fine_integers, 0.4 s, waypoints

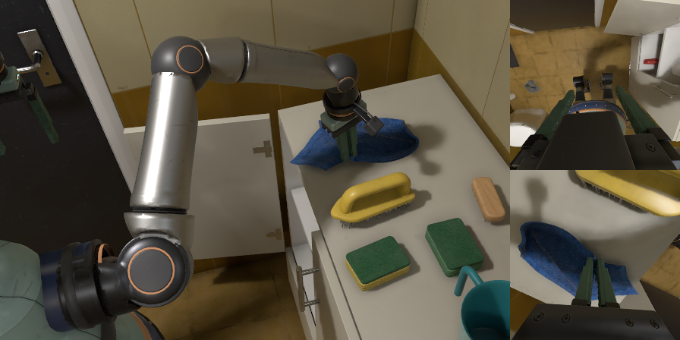R 336 -615 875, 6 -13 -99, -33 94 -14, 8. L 346 -37 1084, 0 0 -100, 0 -100 0, 80. Camera -378 -351 1686, 67 -6 -74, -21 -97 -11
33633,-61462,87467,-5170,30501,-2081,769,34577,-3704,108397,31405,28,-14,8000

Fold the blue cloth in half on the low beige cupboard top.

33593,-61238,87641,-5163,30507,-2089,2574,34577,-3717,108407,31399,24,-17,8000
